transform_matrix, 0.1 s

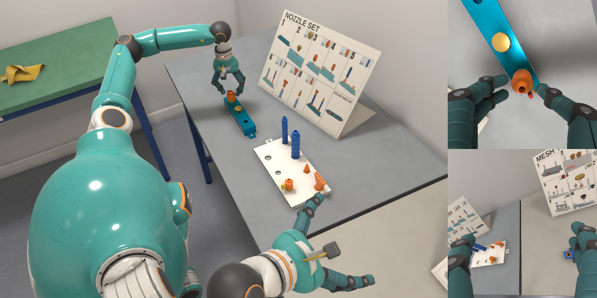R 388 -320 329, 83 25 -50, 2 -91 -42, 126, tips 0 -75 146, 12 74 147, -12 74 147. L 471 463 83, 1 0 -100, -86 51 -1, 37, tips 0 28 146, 12 -27 147, -12 -27 146. Base. Camera 175 -558 885, 15 68 -72, 92 -36 -14
right matrix: 0.555 0.020 0.831 0.388 -0.340 -0.907 0.249 -0.320 0.759 -0.421 -0.497 0.329; gripper: 0.126; thumb: 0.000 -0.075 0.146; index: 0.012 0.074 0.147; middle: -0.012 0.074 0.147
left matrix: -0.514 -0.857 0.010 0.471 -0.857 0.515 0.000 0.463 -0.005 -0.008 -1.000 0.083; gripper: 0.037; thumb: 0.000 0.028 0.146; index: 0.012 -0.027 0.147; middle: -0.012 -0.027 0.146
base: 0.000 0.000 0.000

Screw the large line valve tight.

right matrix: 0.555 0.020 0.832 0.387 -0.340 -0.907 0.249 -0.320 0.759 -0.421 -0.496 0.329
left matrix: -0.508 -0.862 0.004 0.471 -0.862 0.508 0.001 0.463 -0.003 -0.003 -1.000 0.068; gripper: 0.038; middle: -0.012 -0.026 0.146
